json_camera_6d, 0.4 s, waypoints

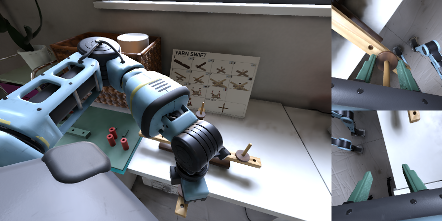R 415 188 283, -34 63 70, 31 -63 71, 62. L 55 219 391, 0 75 66, 14 65 -74, 44. Base. Head 39 41. Camera 509, 0 -75 -66
{"right": {"position": [0.415, 0.188, 0.283], "rotation": [-0.889, -0.457, -0.020, 0.307, -0.628, 0.715], "gripper": 0.062}, "left": {"position": [0.055, 0.219, 0.391], "rotation": [0.990, -0.093, 0.111, 0.145, 0.652, -0.744], "gripper": 0.044}, "base": [0.000, 0.000, 0.000], "head": [0.688, 0.722]}

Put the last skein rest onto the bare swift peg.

{"right": {"position": [0.414, 0.188, 0.283], "rotation": [-0.890, -0.456, -0.025, 0.303, -0.630, 0.715], "gripper": 0.062}, "left": {"position": [0.055, 0.216, 0.389], "rotation": [0.989, -0.097, 0.108, 0.145, 0.645, -0.750], "gripper": 0.057}, "base": [0.000, 0.000, 0.000], "head": [0.688, 0.722]}
